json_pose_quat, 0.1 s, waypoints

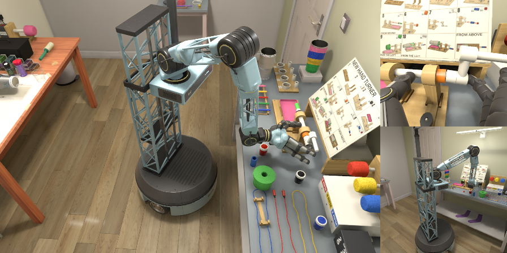R 760 3 118, 83 54 -17, 53 -84 -8, 119, tips 0 -79 173, 30 124 158, 0 63 178, -30 124 158. Base. Camera 743 -1064 1132, -35 62 -70, 88 47 -3
{"arm": {"position": [0.760, 0.003, 0.118], "rotation": [0.207, -0.741, -0.189, -0.610], "gripper": 0.119, "thumb": [0.000, -0.079, 0.173], "index": [0.030, 0.124, 0.158], "middle": [0.000, 0.063, 0.178], "ring": [-0.030, 0.124, 0.158]}, "base": [0.000, 0.000, 0.000]}

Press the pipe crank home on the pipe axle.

{"arm": {"position": [0.772, 0.009, 0.117], "rotation": [0.179, -0.747, -0.171, -0.617], "gripper": 0.094, "thumb": [0.000, -0.038, 0.175], "index": [0.030, 0.113, 0.166], "middle": [0.000, 0.013, 0.170], "ring": [-0.030, 0.113, 0.166]}}
